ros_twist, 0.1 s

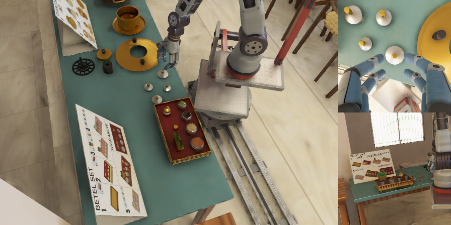R 363 -394 84, 20 -19 -96, -69 -72 -1, 38, tips 19 -27 147, 18 27 147, -18 27 147, -18 -27 147. Base. Camera 1305 -248 1105, -53 -6 -84, -17 99 3

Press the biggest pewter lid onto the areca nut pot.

twist: {linear: {x: -0.006, y: -0.007, z: -0.038}, angular: {x: 0.00, y: 0.00, z: 0.00}}
gripper: {position: 0.038}
thumb: {thumb_x: 0.000, thumb_y: 0.000, thumb_z: 0.000}
index: {index_x: 0.000, index_y: 0.000, index_z: 0.000}
middle: {middle_x: 0.000, middle_y: 0.000, middle_z: 0.000}
ring: {ring_x: 0.000, ring_y: 0.000, ring_z: 0.000}
cmd_vel: {linear: {x: 0.000, y: 0.000}, angular: {z: 0.00}}
